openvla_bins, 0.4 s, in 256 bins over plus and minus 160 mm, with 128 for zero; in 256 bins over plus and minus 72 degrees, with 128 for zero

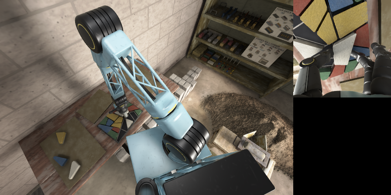R -209 123 1054, -9 43 90, -57 -76 30, 49, tips 0 -37 176, 30 95 176, 0 35 178, -30 94 176. Base. Camera 1024, 0 -52 -85

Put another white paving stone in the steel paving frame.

128 129 129 130 127 129 57 128 128 128 128 128 128 128 128 128 128 128 128 128 128 128
